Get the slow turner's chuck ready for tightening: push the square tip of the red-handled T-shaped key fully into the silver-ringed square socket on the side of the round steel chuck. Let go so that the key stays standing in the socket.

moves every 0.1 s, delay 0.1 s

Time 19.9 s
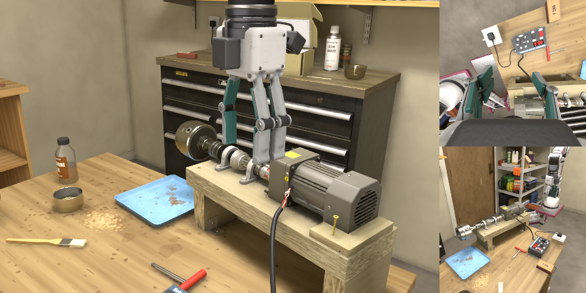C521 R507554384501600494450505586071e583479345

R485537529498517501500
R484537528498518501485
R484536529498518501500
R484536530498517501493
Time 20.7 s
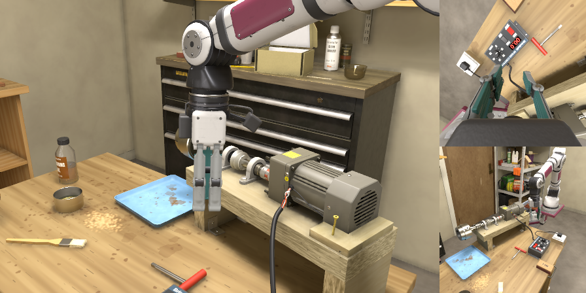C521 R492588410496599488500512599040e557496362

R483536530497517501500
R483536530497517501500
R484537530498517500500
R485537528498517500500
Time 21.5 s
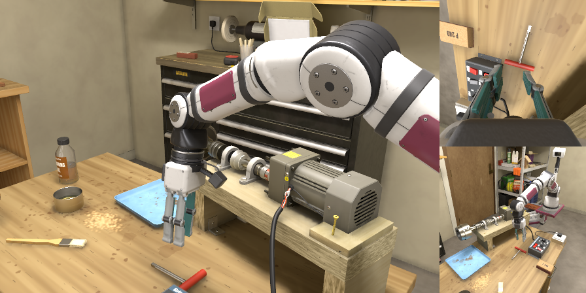C521 R479622433490598484549519585040e540528382

R494530510499513501500
R496522506499509501500
R498512503500506501500
hold
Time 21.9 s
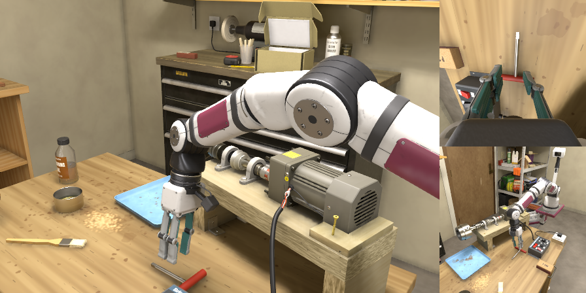C521 R477633436487598484562521576040e538536386

R501498499500500500500
hold
R501499500
R500505500
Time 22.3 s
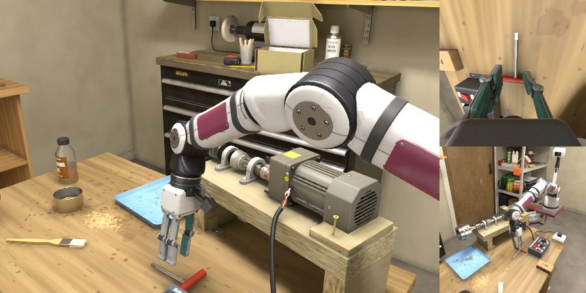C521 R477633436487598484562521576040e538536386

R499515499500500500482
R499522498
R500523498
R501519499
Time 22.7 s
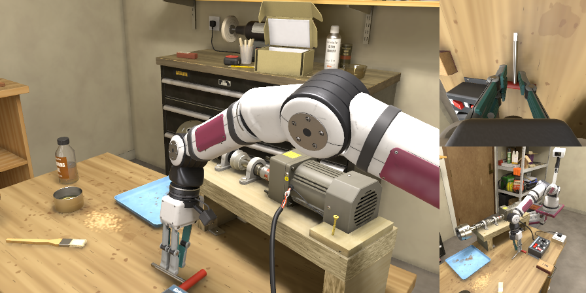C521 R476643435487598483562521576022e536542387

R501511500
R501505500
R500502500
hold
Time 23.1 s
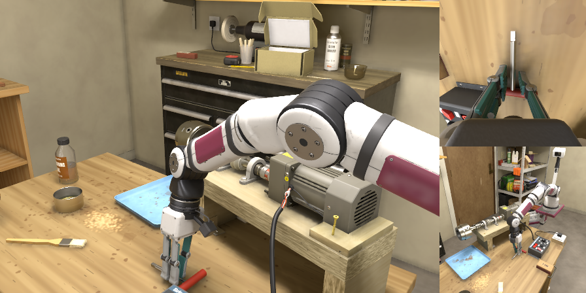C521 R476646435487598484562521576022e536544388

hold
R501500500500499501478
hold
R500500500500500500500
hold
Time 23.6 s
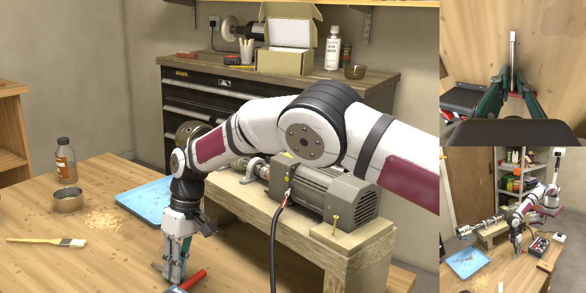C521 R476647435487598483561521576009e536545388

hold
hold
R501486501499502501500
R500474504498505503500
R499467507496510505500
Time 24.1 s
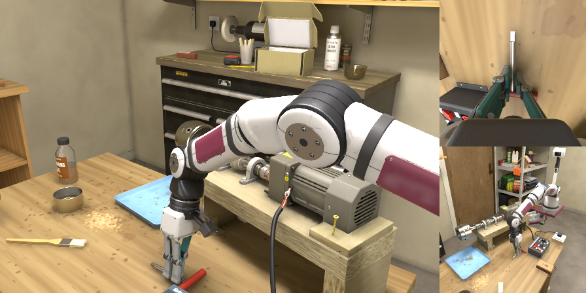C521 R476643436485597483563522575009e537541388

R498469508494514507500
R498471509493515508500
R498473510492515508500
R498475512492515508500
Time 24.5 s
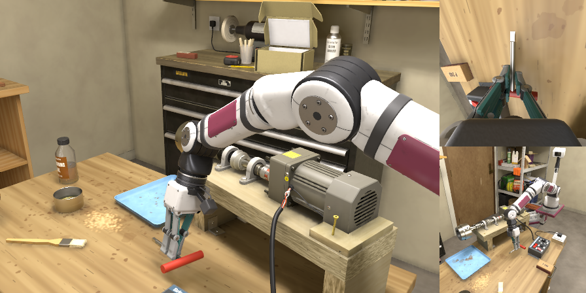C521 R475631440472594479574535558009e543535392

R497474513493515509500
R497474515493516509500
R497473516493516509500
R497473517492515509500
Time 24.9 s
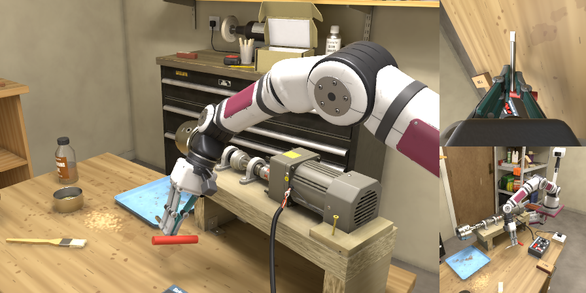C521 R473621446455587478579550535009e549530395

R497473519492515509500
R497472521493515509500
R497472522493514509500
R498472524493514509500
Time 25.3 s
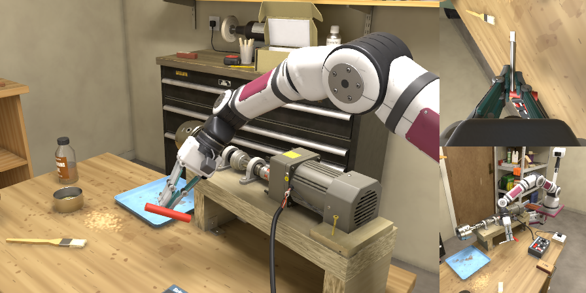C521 R471609454440577481577563510009e555528400

R497473525492515509500
R497472526492515510500
R498473527492515510500
R498473528492515509500
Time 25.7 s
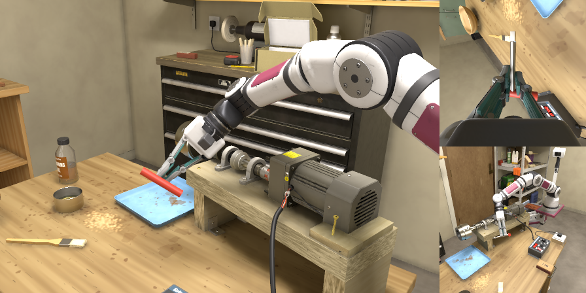C521 R469598466426566487568572486009e560529404

R498474529492514509500
R499474530492514509500
R500474530492515510500
R499475530492515510500
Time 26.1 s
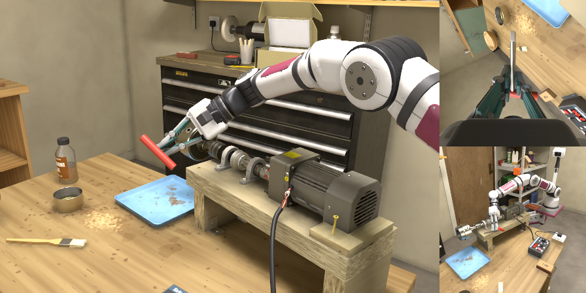C521 R468587479417555497552577463009e563531408

R500477531492514509500
R500479529491514509500
R501480529491515509500
R501482528491515509500
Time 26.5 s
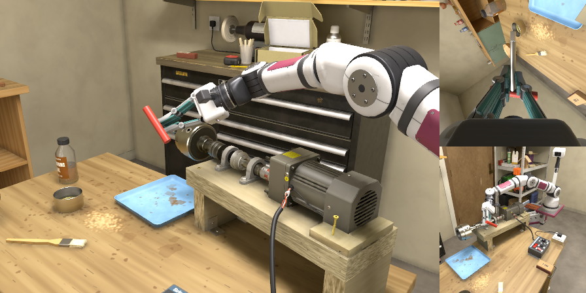C521 R467579492411544509532576443009e565536411

R502484527491514509500
R504487525491514509500
R504490522491514509500
R504494518491513508500
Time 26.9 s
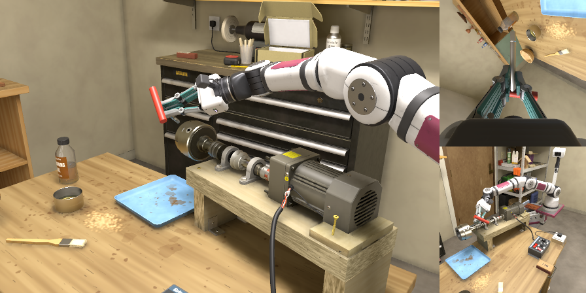C521 R468573503409535523508569428009e566539413

R504498513492512507500
R505500509493510506500
R504499505495507504500
hold
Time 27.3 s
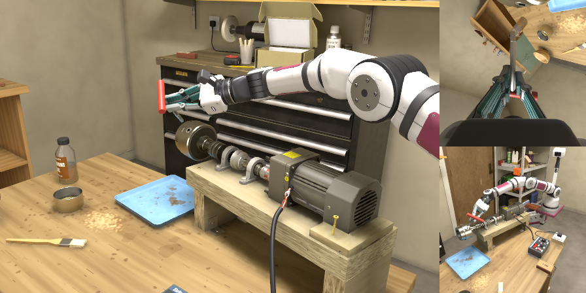C521 R469573509411529534490560421009e567537413

R501499500
hold
hold
hold
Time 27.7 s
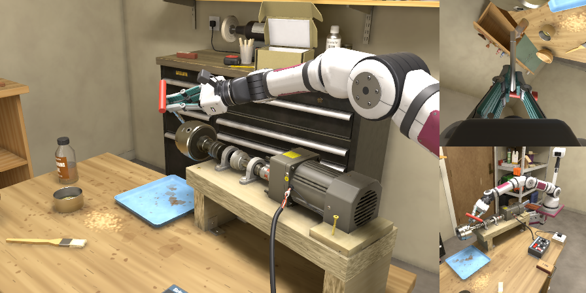C521 R469574509411529535488559420009e567537413

hold
R502497499
R503496499
hold
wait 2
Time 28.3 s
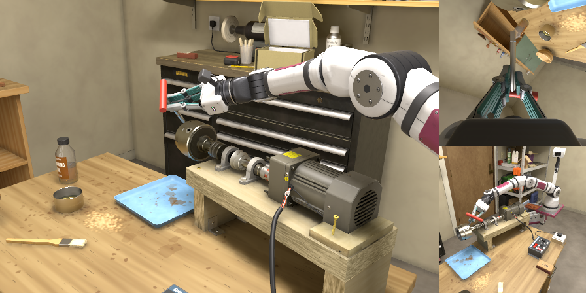C521 R470573509411529535488559420009e568536413

R501506501500501500500
R502513502
R504513503
R506508504
R506504504
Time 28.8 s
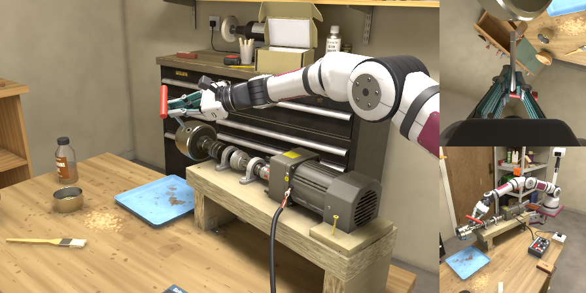C521 R471578510411529536488559421009e568539414

R505502502
R504501500
R504500498
R504500497
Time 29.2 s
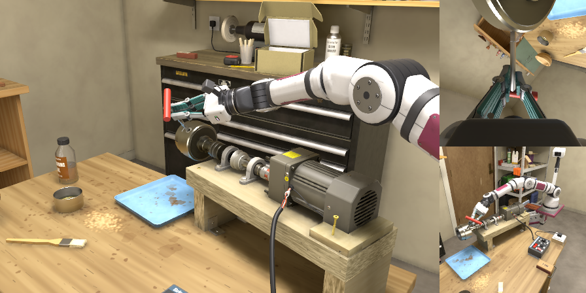C521 R472580511411529535488560421009e569539415

R505500497
R504501500499502499500
R502501501498502499500
hold
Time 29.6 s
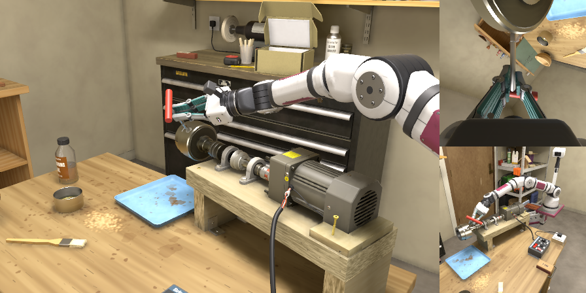C521 R473580510412529537487560421009e569538414

hold
R502499499
hold
R502499500499501499500
R501500502497503498500
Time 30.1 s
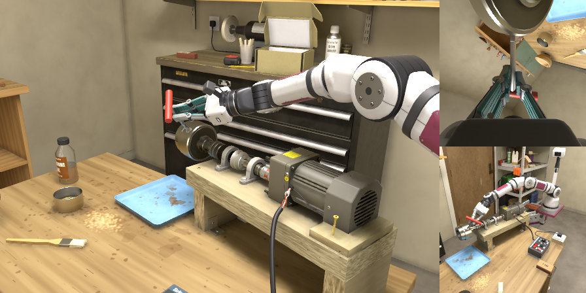C521 R473581511412530537487559420009e569538414

R500501505495505497500
R499501505495505496500
R499500504496504496500
R500501503498503498500
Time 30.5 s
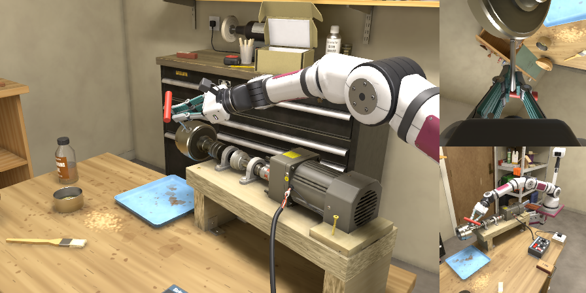C521 R472581513416538540485555418009e565539413

hold
R502501502
hold
hold
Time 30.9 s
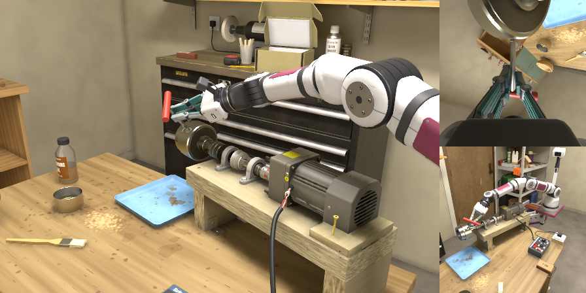C521 R472581513417538541484554418009e565540413

R503501501500500500540
R503501501500500500540
R502500501500500500540
R501497500500500501535
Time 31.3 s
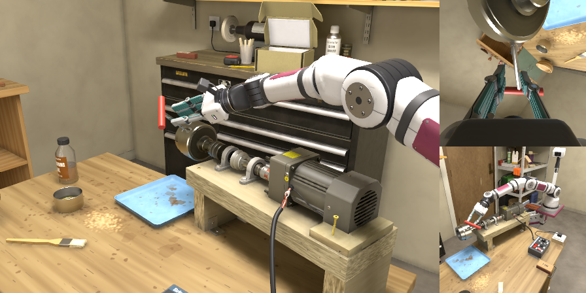C521 R472582513417538541484554418052e565540413

hold
R501498500500500500500
R502497499
R507495496
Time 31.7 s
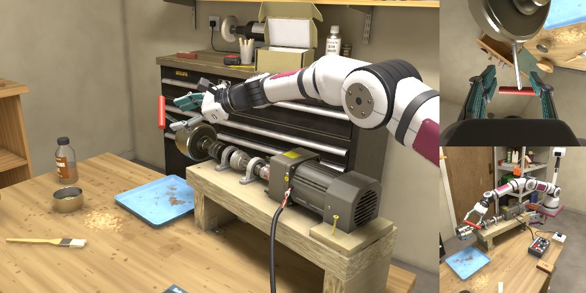C521 R472582513417538541484554417064e565540413

R514491493
R522485488
R527481483
R529476481e517458484
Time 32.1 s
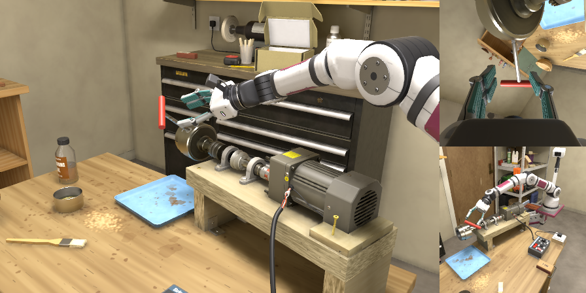C521 R481577509417538541484554418064e571526410

R528473481e515461482
R523469481
R519468483
R512471486
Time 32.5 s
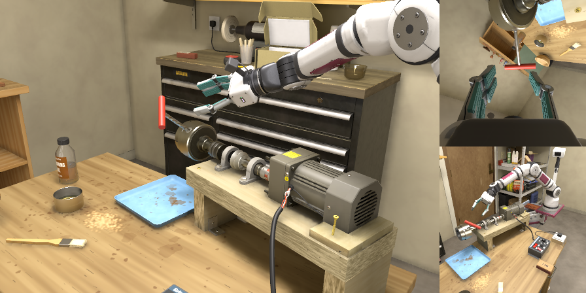C521 R491565501417538541484554418064e578510401

R507477490
R502487495
hold
R501498500
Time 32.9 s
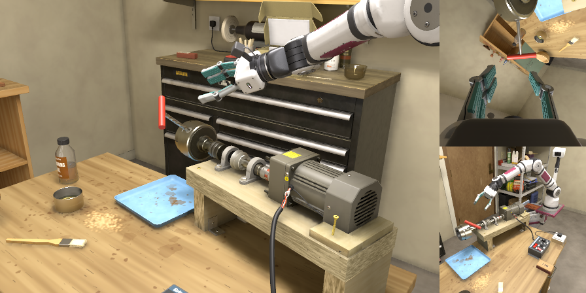C521 R492559499417538541484554417064e579506398

hold
hold
hold
hold
